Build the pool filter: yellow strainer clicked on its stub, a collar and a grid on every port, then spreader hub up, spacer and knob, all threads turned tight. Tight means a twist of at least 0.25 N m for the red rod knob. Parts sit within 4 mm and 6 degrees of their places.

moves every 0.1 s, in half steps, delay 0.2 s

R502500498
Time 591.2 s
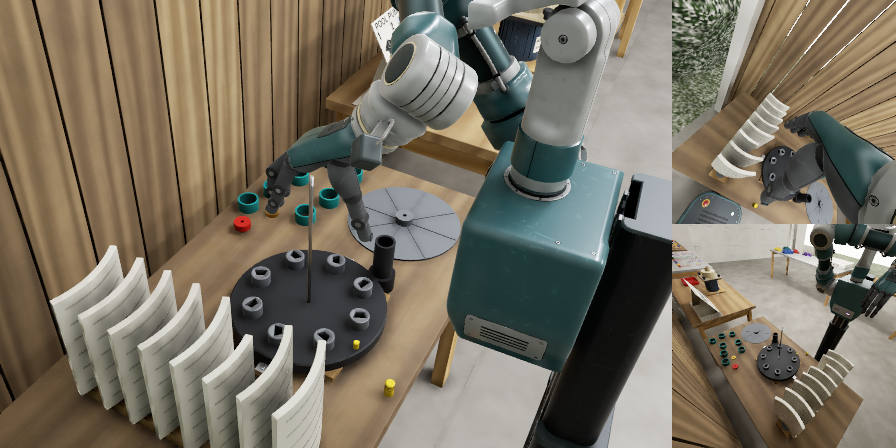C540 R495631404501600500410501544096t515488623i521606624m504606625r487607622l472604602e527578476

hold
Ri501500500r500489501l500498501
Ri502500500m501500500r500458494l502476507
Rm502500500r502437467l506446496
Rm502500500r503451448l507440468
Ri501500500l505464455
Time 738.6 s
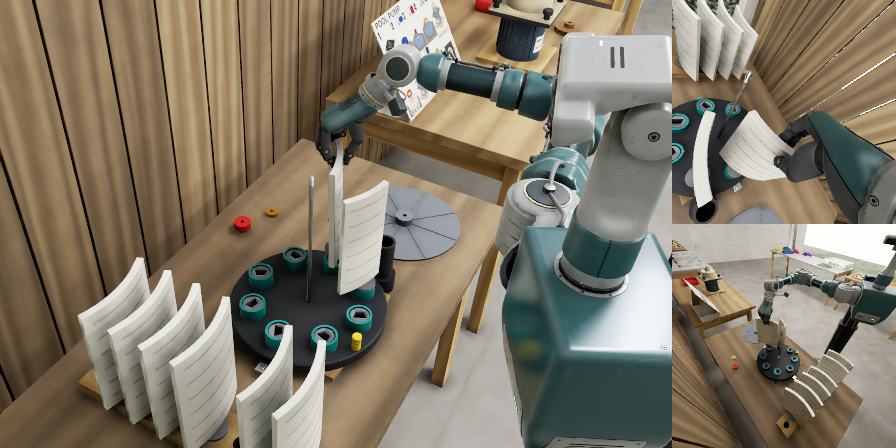C540 R505697528500600500400500493007t515536624i524558625m507557625r490543556l478542551e606649502

hold
R499498496
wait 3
R500498498
R500500498500498500500
R499502496500496500500
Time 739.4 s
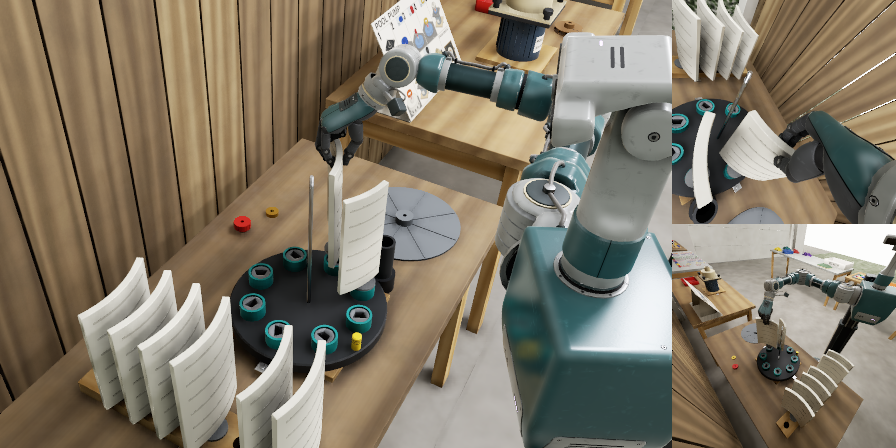C540 R505697528500600500400500493007t515536624i524558625m507557625r490543556l478542551e605649502

R499504496500494500500
R499504496
R499506496
R499510496
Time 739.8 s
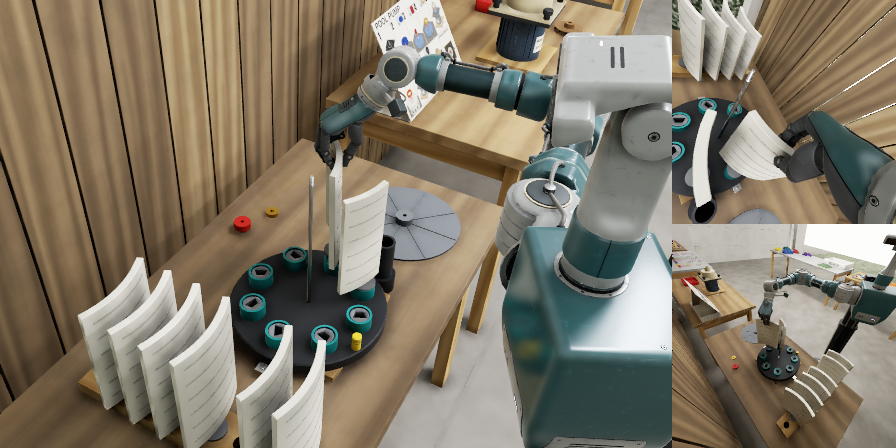C540 R505698528500600500401500490007t515536624i524558625m507557625r490543556l478542551e605649503

R502510498
R504510497
R504508499500500502500
R504508499t508548468m497471480
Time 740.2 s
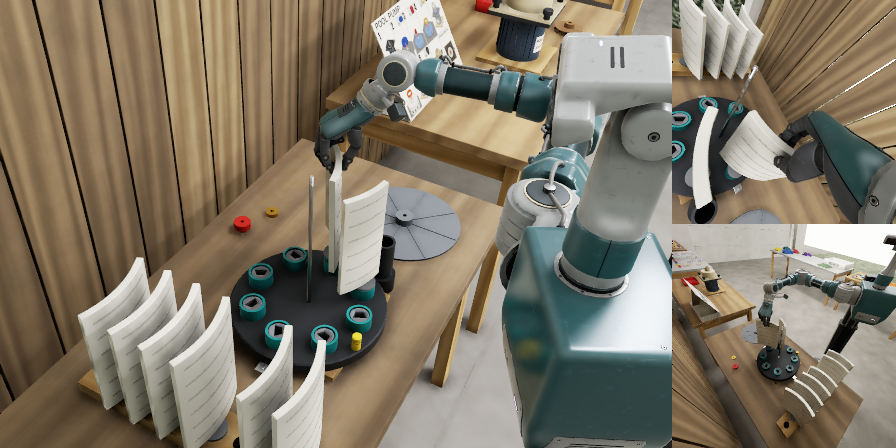C540 R505700528500600500401500490007t515536624i524558625m507557625r490543556l478542551e605650503

R504508499498500502500
R506510497498500502500
R506508497
R504508497500500502500
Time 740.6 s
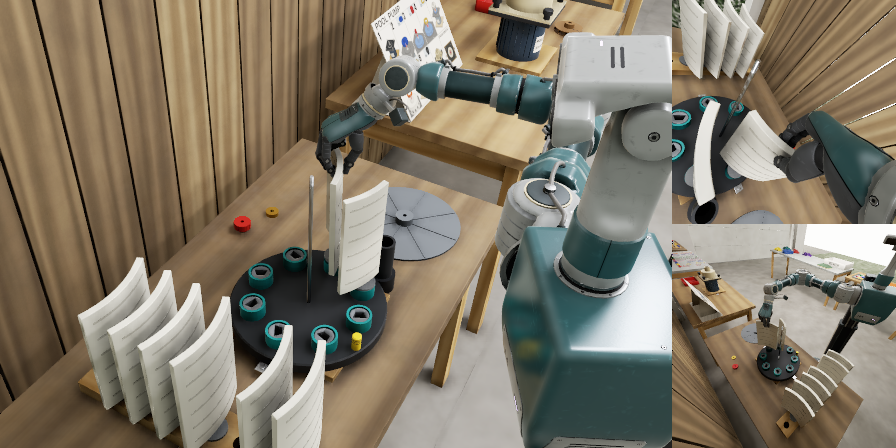C540 R505702528499600499401499490007t515536624i524558625m506557625r490543556l478542551e605650502

R502508498
R502508498500500502500
R500498498500500500500
hold
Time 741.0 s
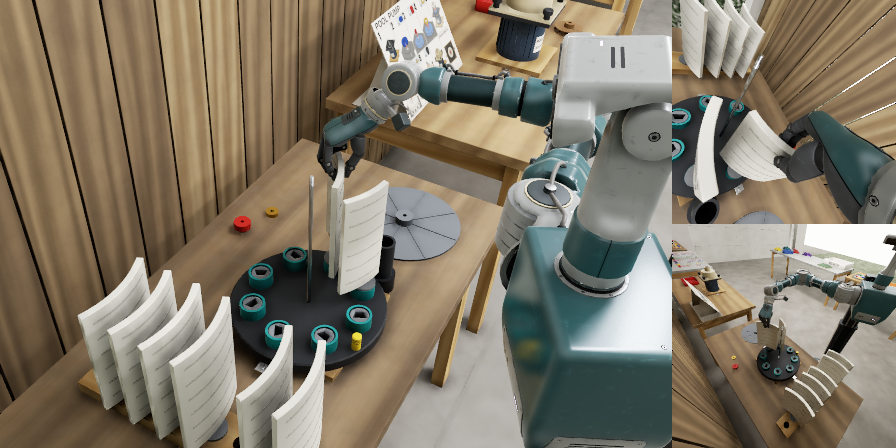C540 R506704528497600499401497490007t515536624i524558625m506557625r490543556l478542551e606650502

R500498498
hold
hold
hold
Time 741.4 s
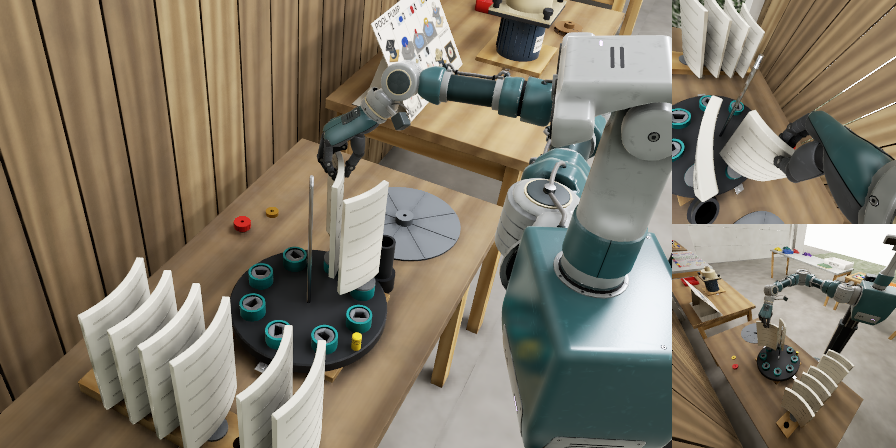C540 R506704528498600499401498490007t515536624i524558625m506557625r490543556l478542551e606650502

Rt507547470i495474486m498472481
R500500498t502525490i497487495m499485493
Rt500499500i501500500m500499500
Ri501501500m500501500
R502498498t500499500i501502500m499502500
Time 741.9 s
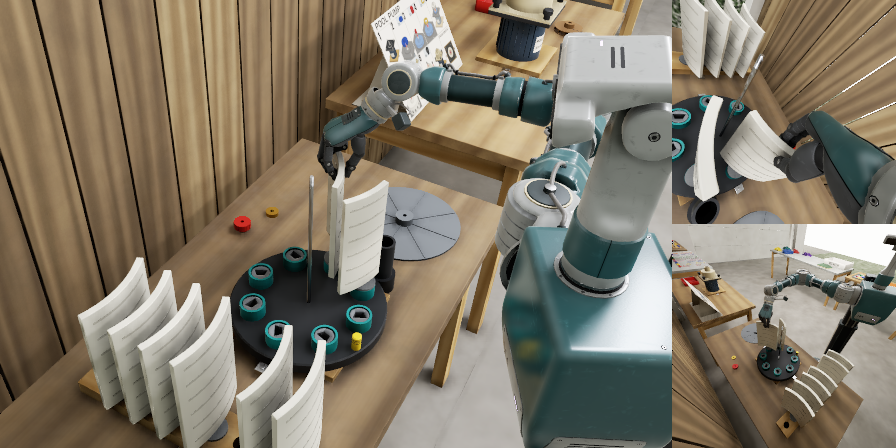C540 R506704528498600499401497490008t515535624i523558625m507557625r490543556l478542551e607650502

R502486498t500500499i500502499m500502499
R499470496t500498499i500503499m500503499
R499450496t500492500i500509500m500508500r500499502l500500502
R495438495t500491501i500509501m500509501r500498506l501498505
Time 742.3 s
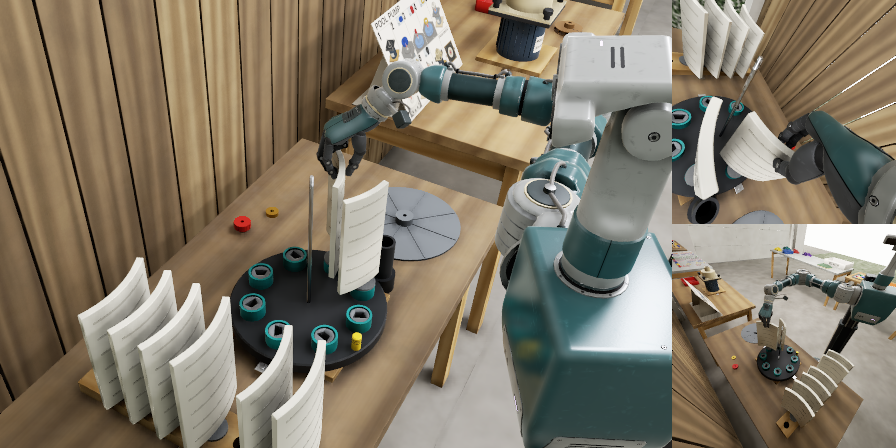C540 R506702528497600499401497490013t515532624i524561625m506560625r490543556l478542551e607650502

R481446485500504500500t500494501i500505501r500499504l501497505
R461464472500506500500m500503500r500497504l501498504
R438490458500510500500r500498504l500500503
R420508447500512500500l500500502
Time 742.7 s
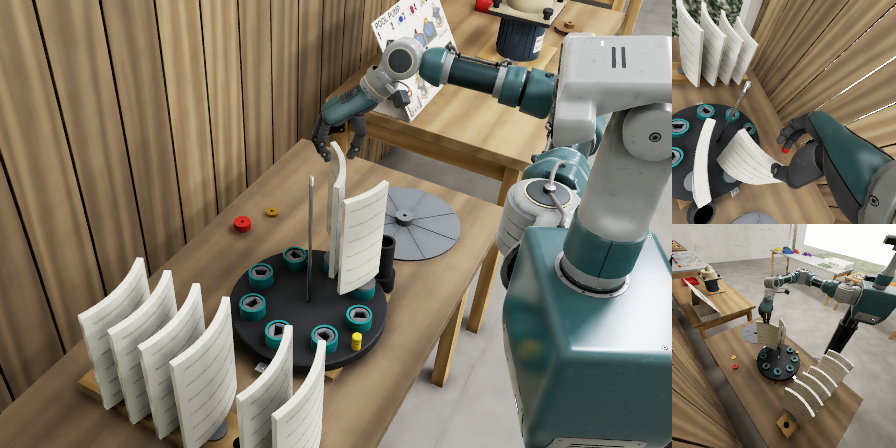C540 R503691527497600499400497492030t515524624i524569625m507569626r490541561l478540556e606649502

R410518439500514500500l500500502
R409518435500514500500r500501502
R409512431500514500500l501500501
R410506429500514500500
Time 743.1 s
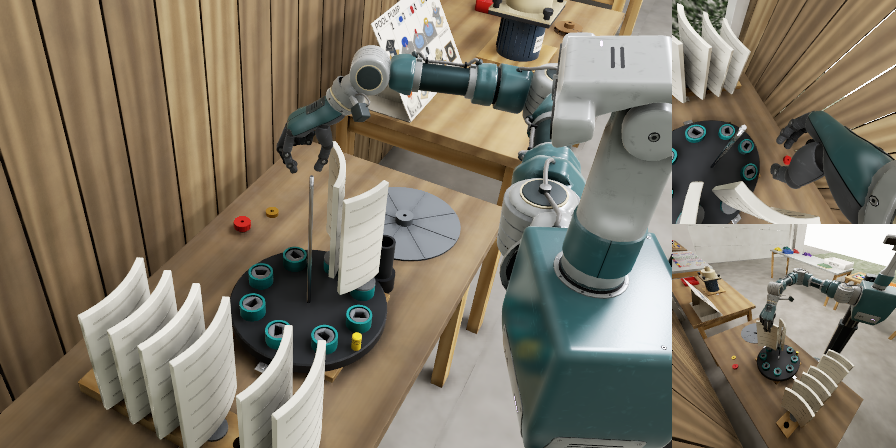C540 R486693516498600499400498500031t515524625i524569626m506570625r490539564l478539559e595647506

R412502428500514500500
R414502426500514500500
R415500424500514500500
R419500423502514500500
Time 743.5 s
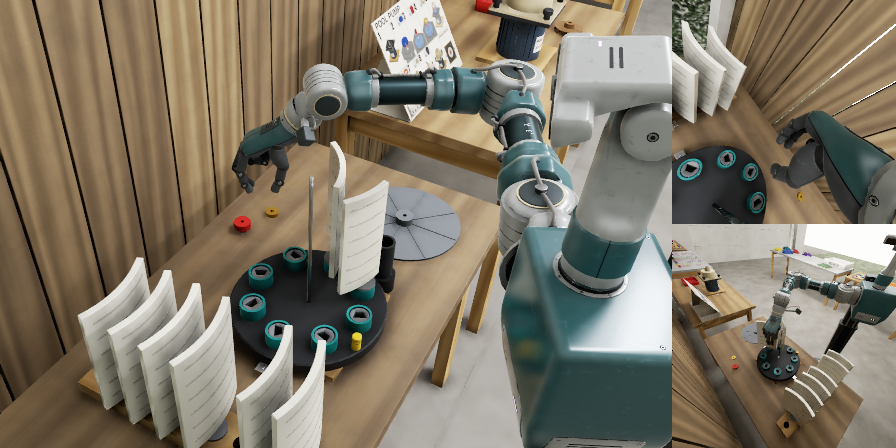C540 R467695501499600499401499510031t515524625i524569626m506570625r490540566l479539559e577647510

R421500421502514500500e399508490
R423502418500514500500e395504482
R424504418500514500500
R426504418500514500500
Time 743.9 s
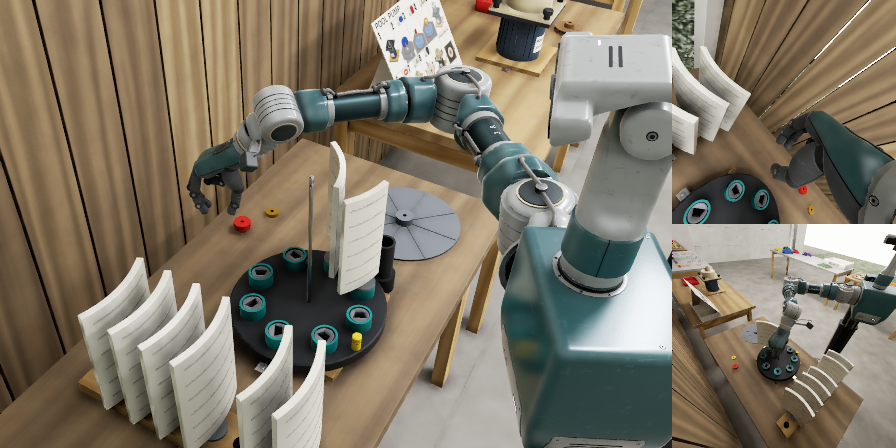C540 R449696485499600499402499520031t515524625i524569626m506570625r490540566l479539559e555650509

R428502413500516500500
R428502413500516500500
R428504413500514502500
R430506417502514502500e410502437
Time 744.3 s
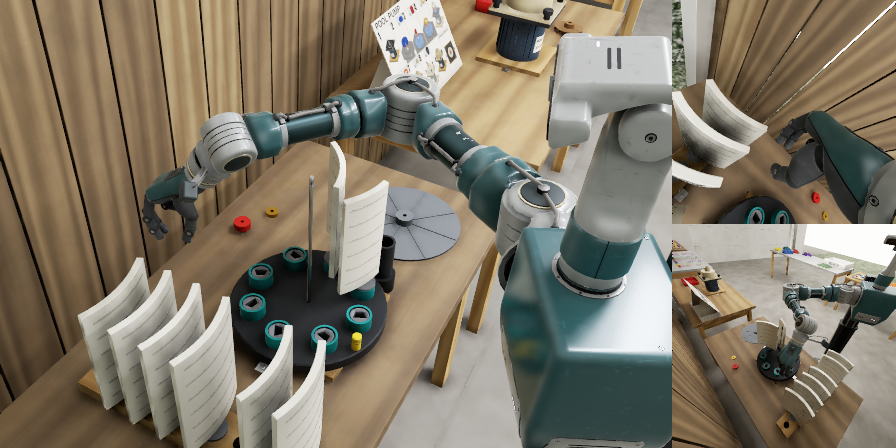C540 R433697467500600499405500531031t515524625i524569626m506570625r490540566l479539559e533651502

R438518426502512500500e420500437
R450530438500510500500
R469538463
R487536484
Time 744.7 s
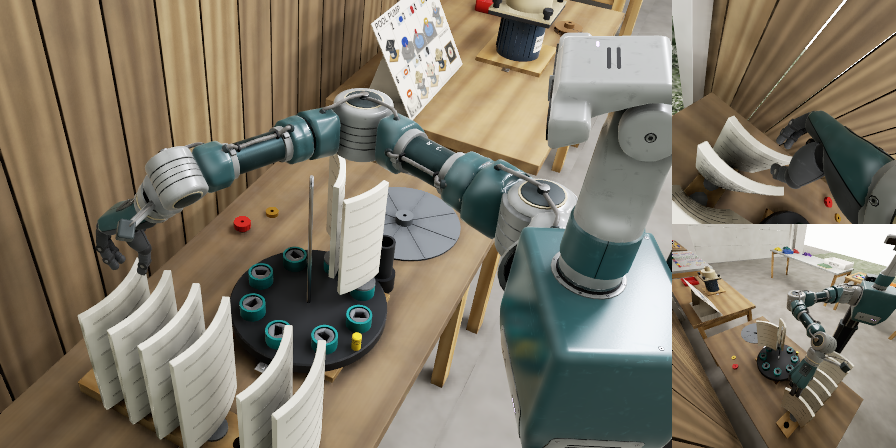C540 R418700451500600500408500540031t515524625i524569626m506570625r490540566l479539559e513652489

R501534496500502500500
R504522497
R502510498
hold
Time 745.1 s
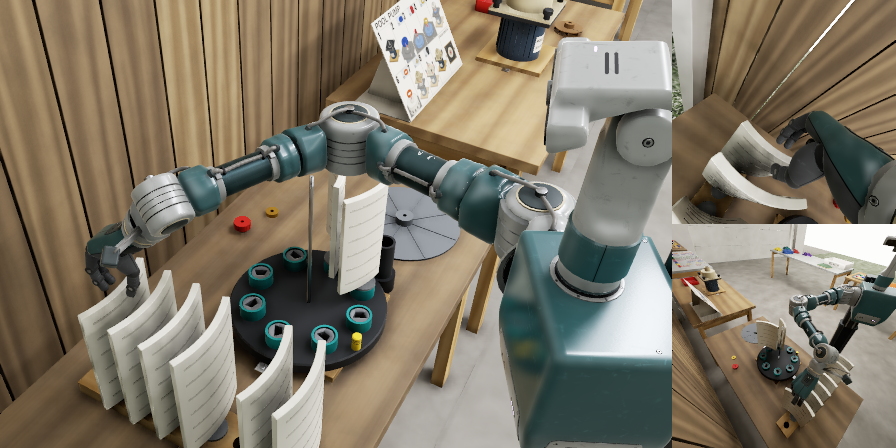C540 R415708448500600500409501542031t515524625i524569626m506570625r490540566l479539559e508655484

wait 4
R504498497
hold
hold
hold
R502506500t500506500i500494500m500495500
R504514499
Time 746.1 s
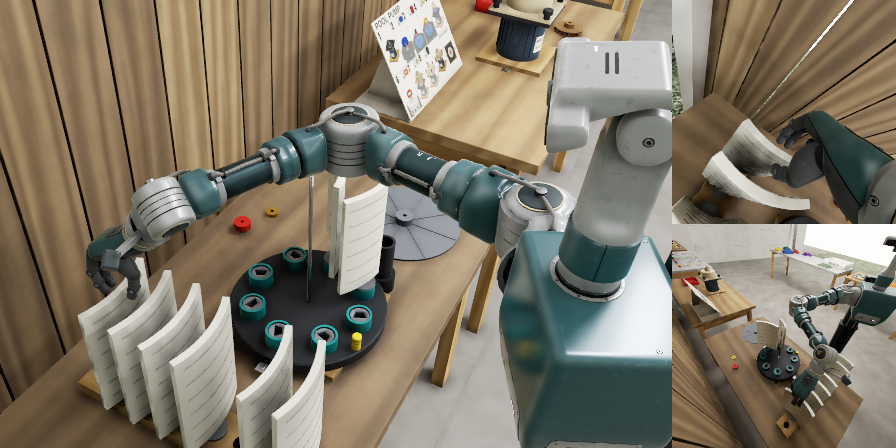C540 R415709448500600499409500542031t515524625i524569626m506570625r490540566l479539559e508656484

R504520499t500506500i500494500m500495500
R502520500t500505500i500494500m500494500
R502518498t500505500i500494500m500495500
R502514498t500505500i500494500m500494500
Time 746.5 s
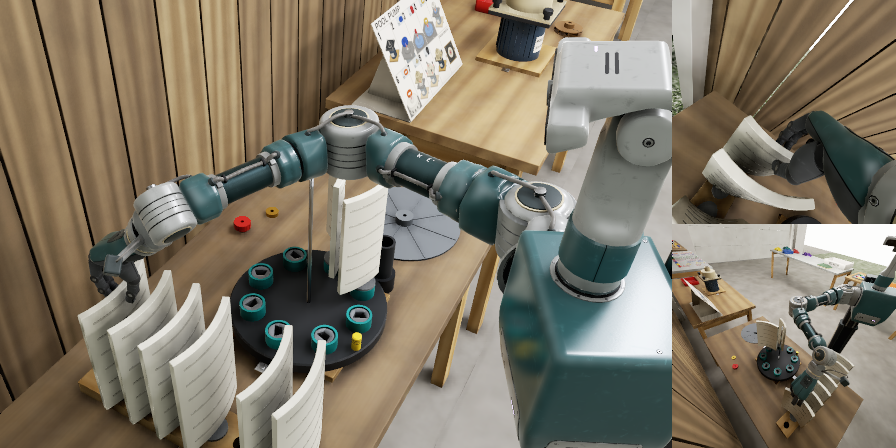C540 R416712448500600499409500542018t515530625i524562626m506564626r490540566l479539559e508657484

Rt500505500i499497500m500494500
R504504497t500502499i499497499m500499499
Rt503523491i497488495m499491495r500500499l500500499
R502502498t506542477i496478490m498481489r500500497l500500497
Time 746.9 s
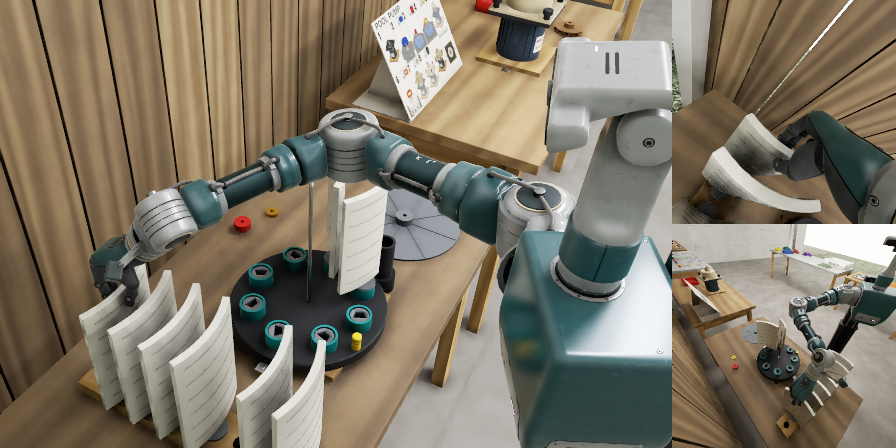C540 R415714448500600499409500542011t515533625i524558626m507559626r490540566l479539559e508658484

Rt509552463i494471484m498474484
Rt509551464r500500497l501500497
Ri497471484r500500497
Rm497474484l501501498
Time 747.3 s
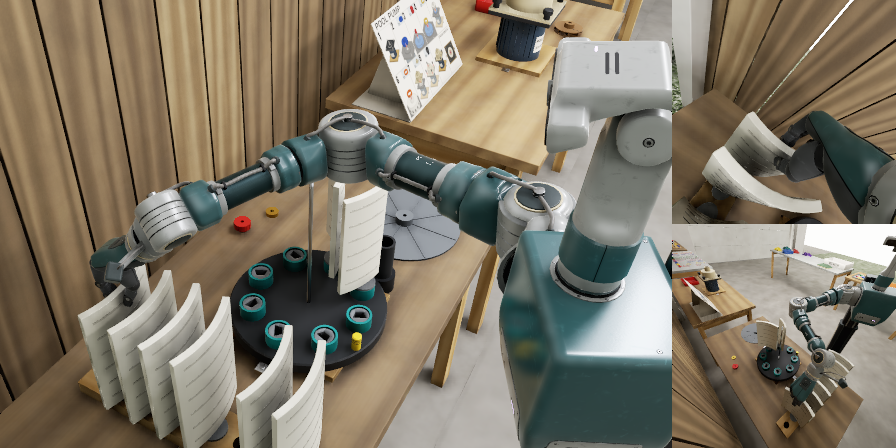C540 R415715448500600499409500542007t515536624i522557626m507558625r490540563l479539557e508659484

Rr500500497l500500498
hold
Rr500501497l500500498
hold
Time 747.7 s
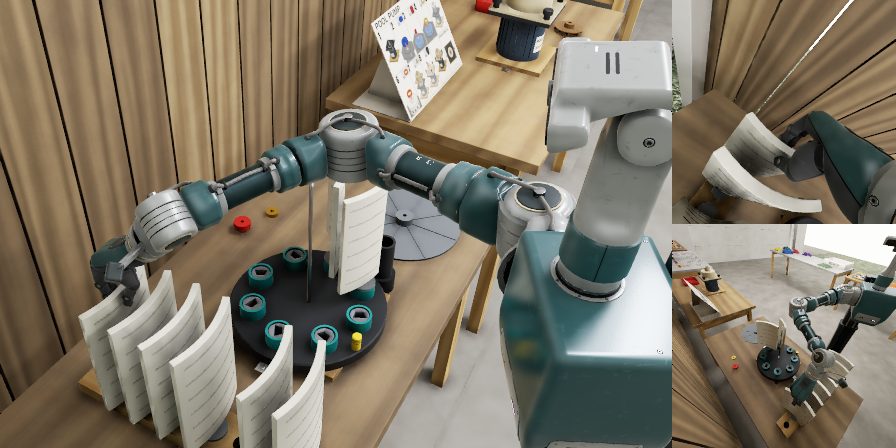C540 R415714448500600500409500542007t515536624i523557625m507558625r490540560l479540554e508659484

hold
Rm497474483r500501499l500501499
hold
hold
Rr499501499l500501499
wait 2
R504482497
R504466499
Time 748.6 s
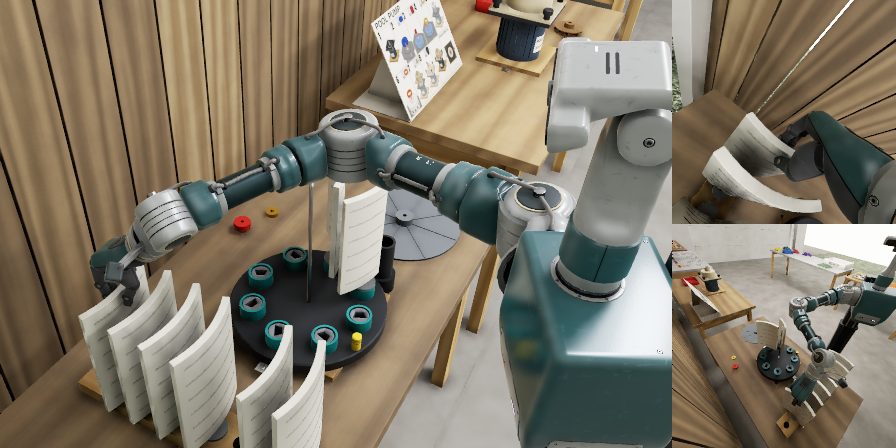C540 R415714448500600499409500542007t515536624i523557626m507558625r490542556l478542551e508659484

R503454504500498502500
R506456513500496500500
R512462534500492500500
R516470558500486500500e535484534
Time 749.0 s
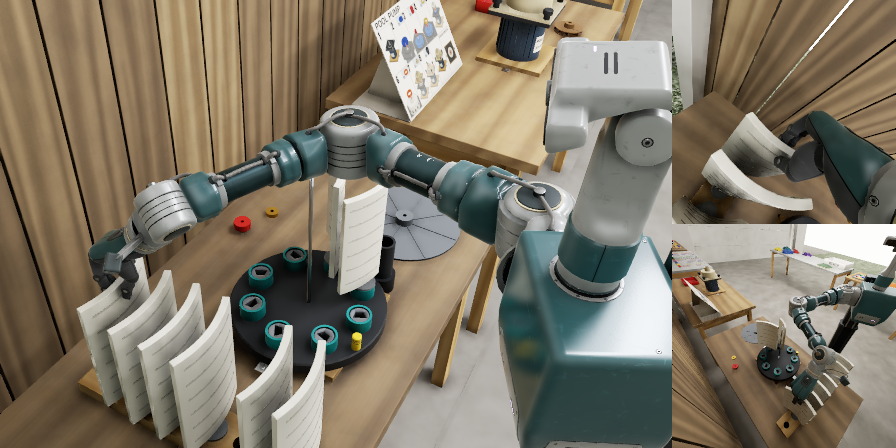C540 R416709448500600500409500541007t515536624i523557626m507558625r490542556l478542551e509657485

R527478583500482500500e553484547
R535480595500478500500
R542480598500474502500
R547482593500472500500
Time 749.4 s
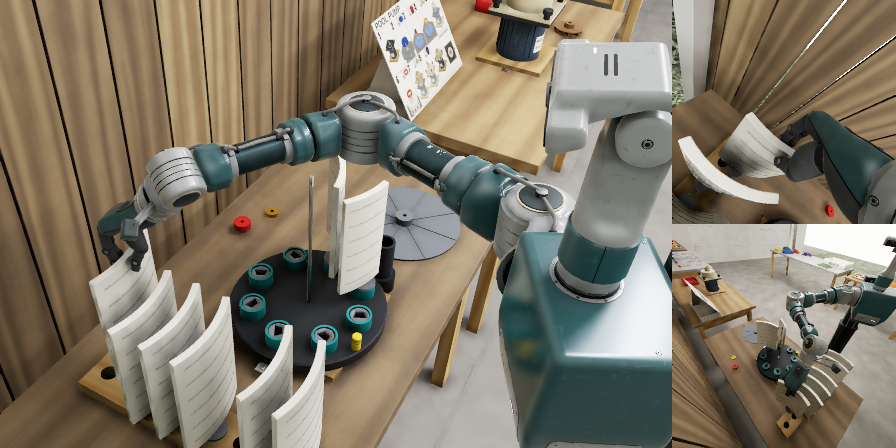C540 R419703460500600500406501533007t515536624i523557626m507558625r490542556l478542551e517653492

R556482588500472500500
R563480582500470500500
R566478576500468500500
R567480567500470500500
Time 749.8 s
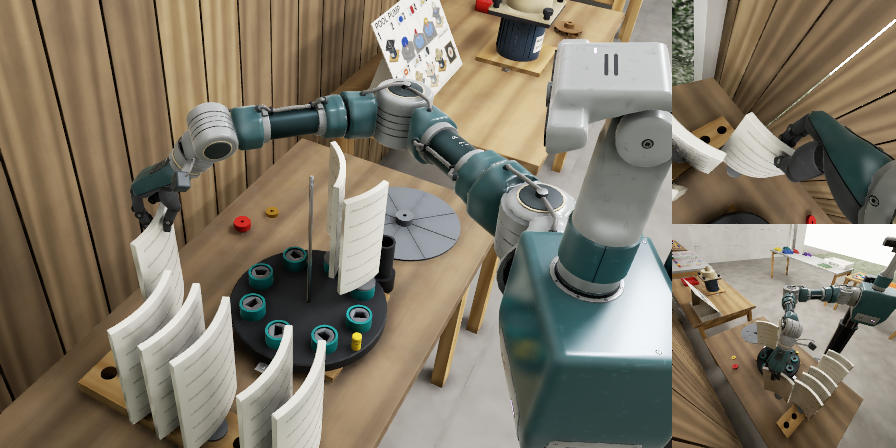C540 R428700481500600499401500514007t515536624i523557626m507558625r490542556l478542551e533653502

R565482559500470500500
R565482556500468500500
R562482554500466500500
R562484552502466500500
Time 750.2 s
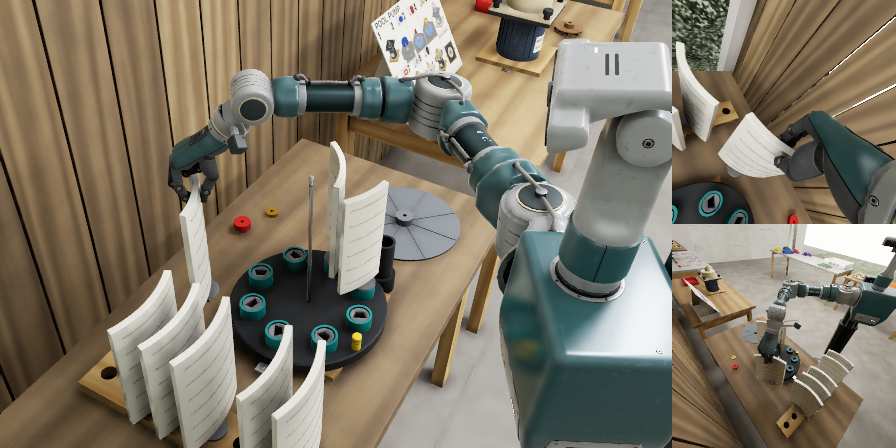C540 R442696496500600499400500492007t515536624i523557626m507558625r490542556l478542551e549652508

R560488550502466500500
R558490551500466500500
R555490549500464500500
R555492545500464500500
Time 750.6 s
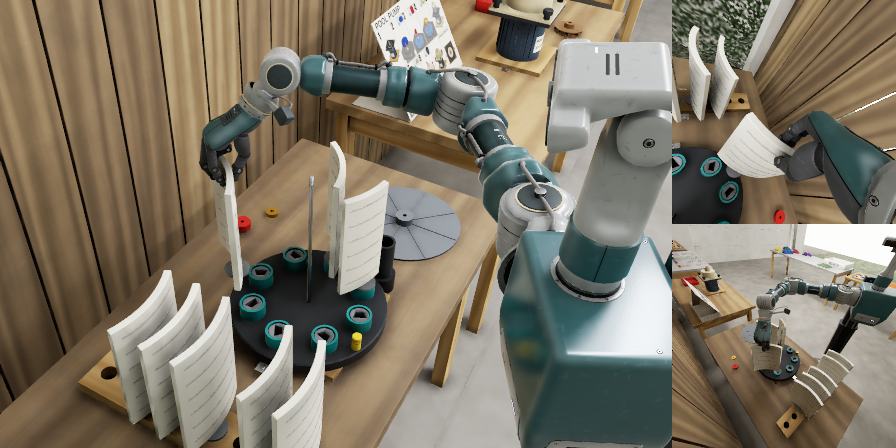C540 R455693508500600500405500468007t515536624i523557626m507558625r490542556l478542551e559651510

R554492541500466500500
R553492537500470500500
R549494534502472500500
R544496529502476500500
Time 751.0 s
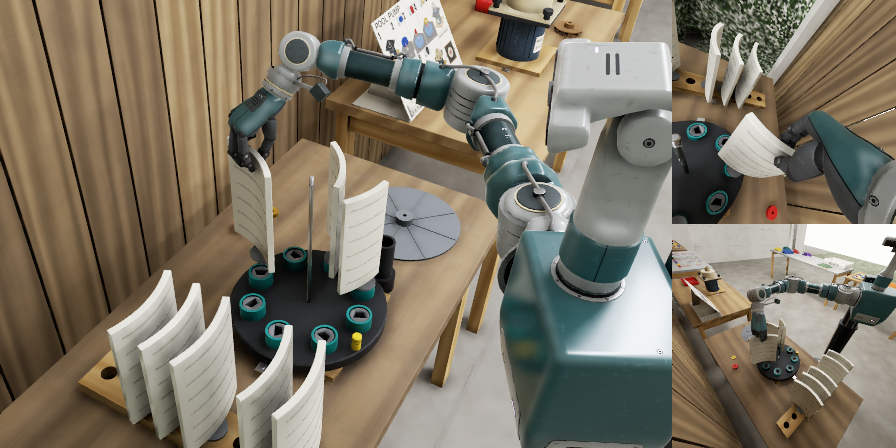C540 R466692518500600499416499445007t515536624i523557626m507558625r490542556l478542551e563651510

R537498524500480500500
R532502519500482498500
R527506514500486498500
R522508510500490500500
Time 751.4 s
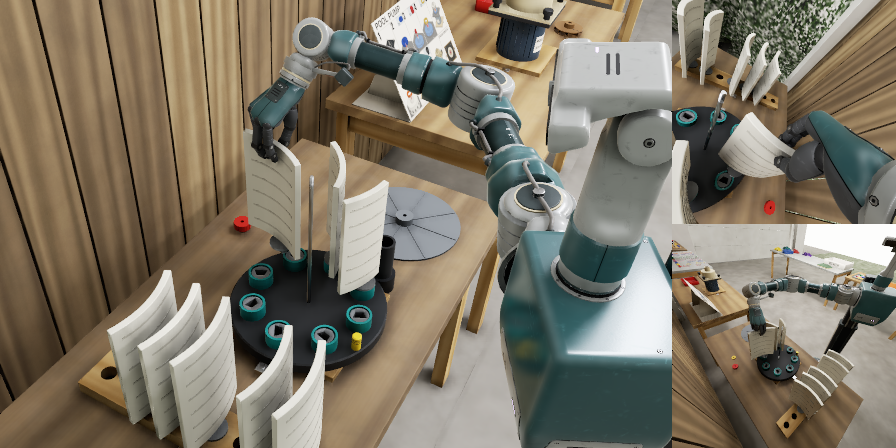C540 R475691525499600500427499431007t515536624i523557626m507558625r490542556l478542551e565650510

R518510507500494500500
R513510504500494500500
R508512501
R504512499
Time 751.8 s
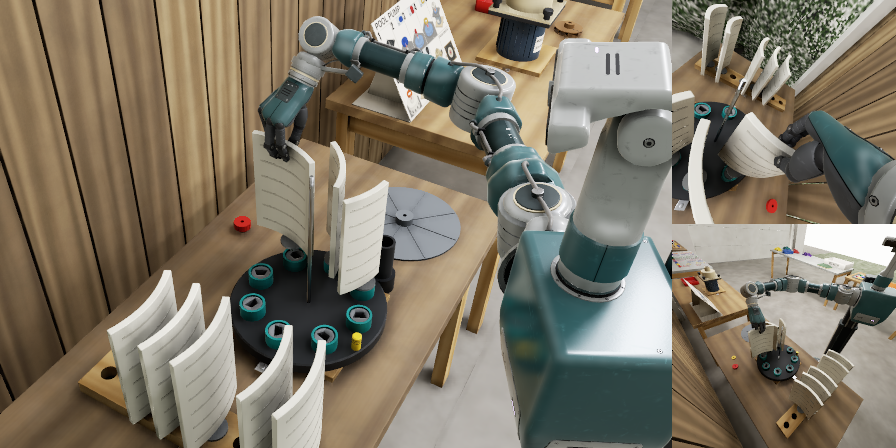C540 R480693528500600499433499425007t515536624i523557626m507558625r490542556l478542551e565650510

R504508497
R504504497
hold
Rt509549466i494472485m498473483r500501500
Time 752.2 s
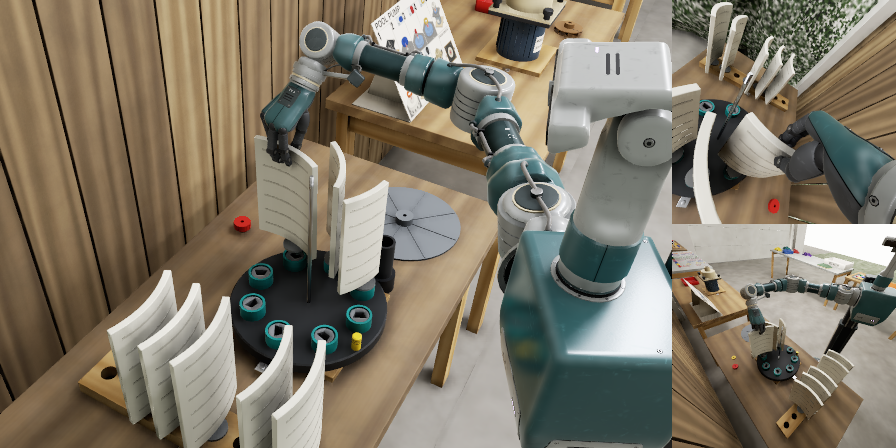C540 R481696529500600499435499424007t515536624i523557626m507558625r490542556l478542551e565651510

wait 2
R502498498
R502500498502504500500
R502502500502506500500
R502504502500508500500
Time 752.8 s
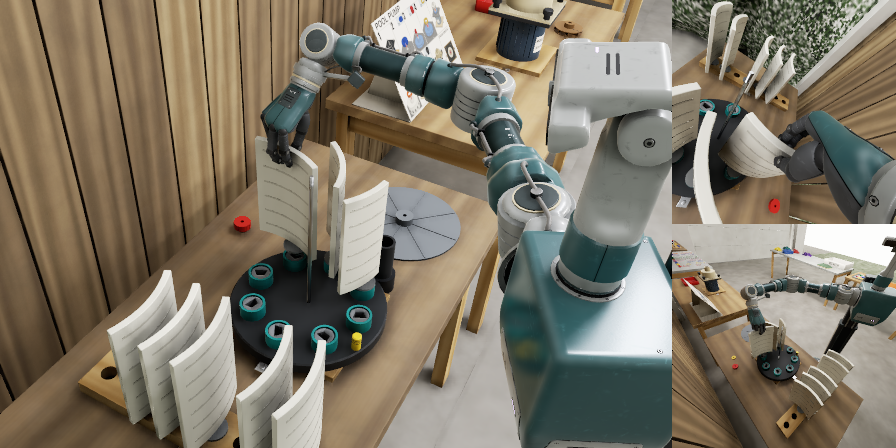C540 R481697529500600499435499424007t515536624i524557626m506558625r490543556l478542551e565651510

R502506500
R504508497
R504508497
R504508497
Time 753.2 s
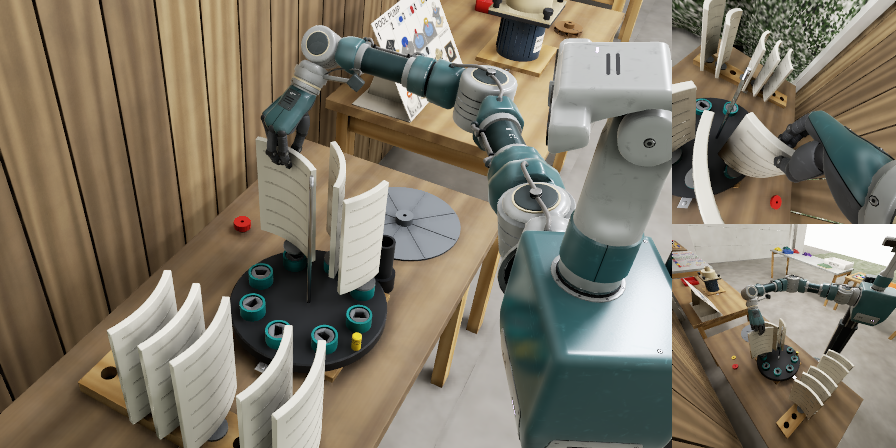C540 R481698529500600500431500427007t515536624i524557626m506558625r490543556l478542551e566651510

R502508498
R502508498
R504508499
R504508499498502502500
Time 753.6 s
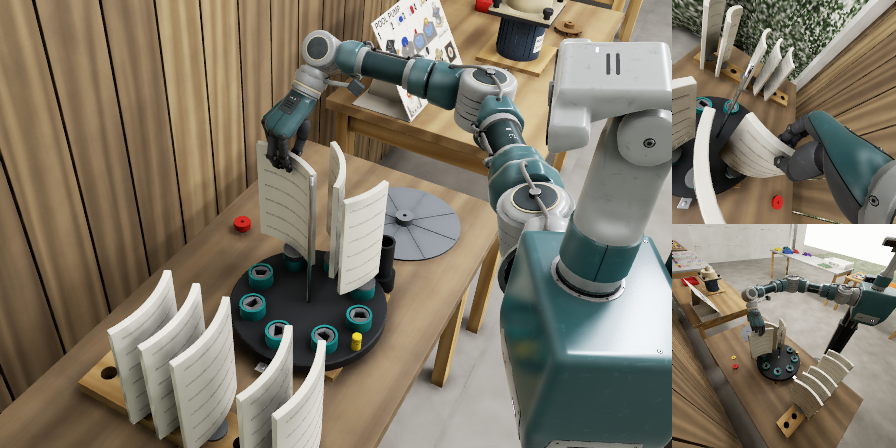C540 R481701529500600500431500427007t515536624i524557626m506558625r490543556l478542551e566651510

R504508499
R504508499
R504508497
R502508498
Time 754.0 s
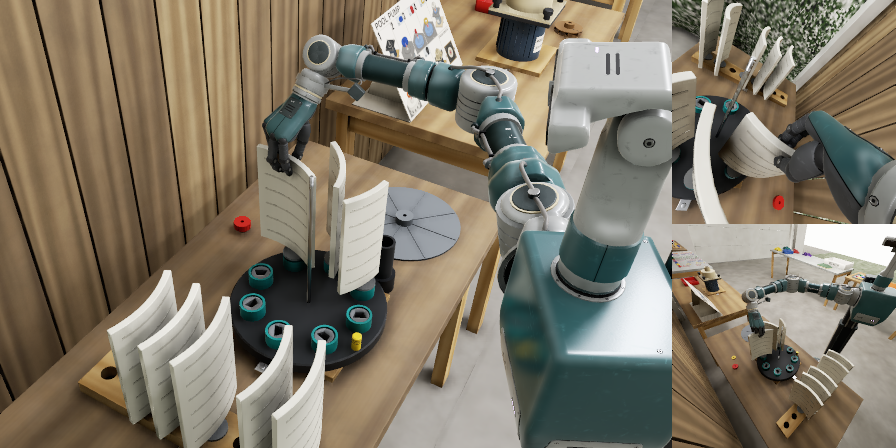C540 R481703530499600499431499428007t515536624i524557626m506558625r490543556l478542551e567651510

R502506498
R502496498
hold
hold
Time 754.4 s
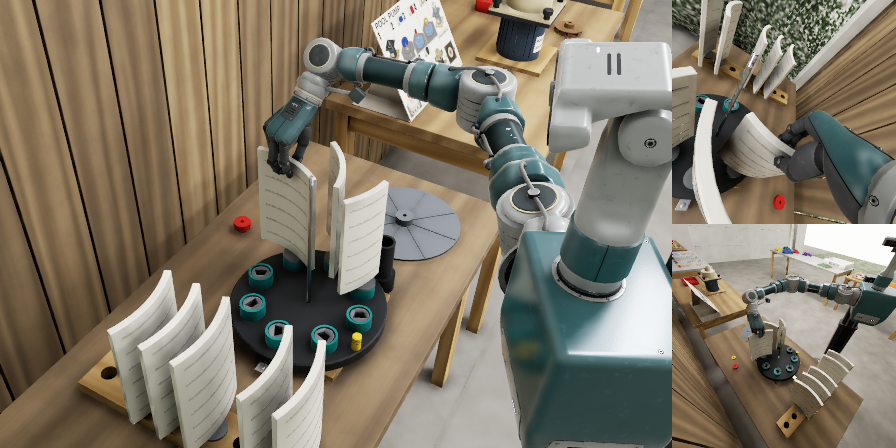C540 R481704530499600499431498428007t515536624i524557626m506558625r490543556l478542551e567651510

R503498495
hold
hold
R502500498t505538480i496480491m499481489
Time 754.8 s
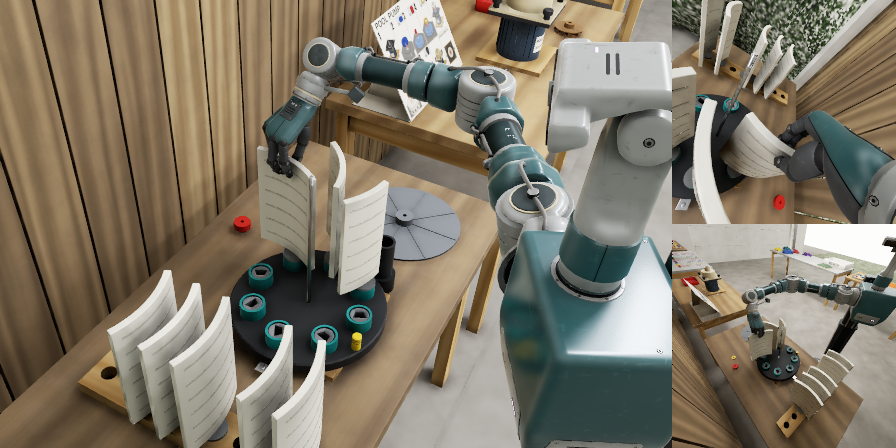C540 R481704530499600499431499428007t515536624i524557626m506558625r490543556l478542551e567651510

Rt501512496i499494498m500494497
Rt500499500i502500500m500501500
R504496497t501499500i503501500m500501500
R504486497t500499500i501502500m500502500
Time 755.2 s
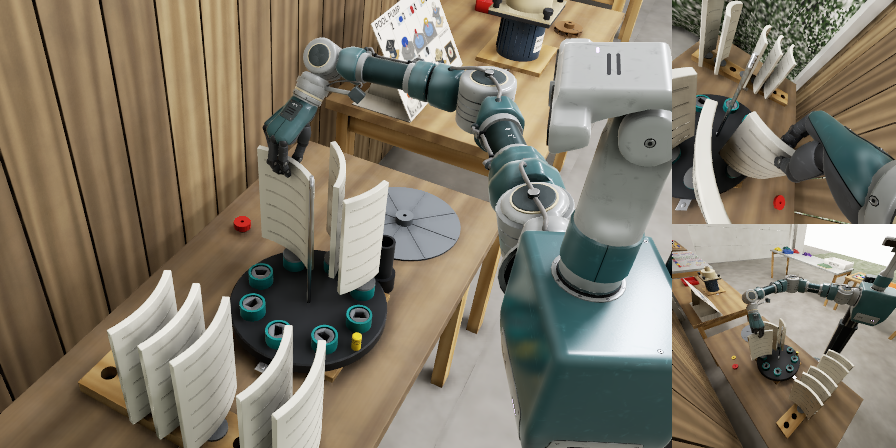C540 R481704530499600499431499428008t514535624i520558626m506558625r490543556l478542551e567651510

R502472498t500499500i501502500m500502500
R502452498t500495500i501506500m500506500r500499502l500499501
R497440496t501490500i500510500m500510500r500497503l500498504
R478446492500502500500t501492500i500508499m500507500r500498506l501497504
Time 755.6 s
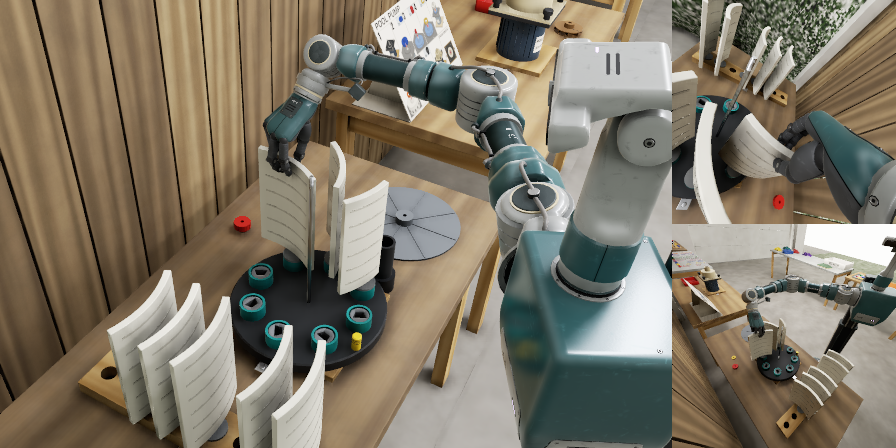C540 R481702530499600499431499428013t514532624i524560626m506561625r490543556l478542551e567651510

R455460486500506500500t500496500r500499505l501499505
R429476478500510500500i500501500r500499504
R413488467500514500500r500500502l500501503
R408500451500520500500r500500502l500500502
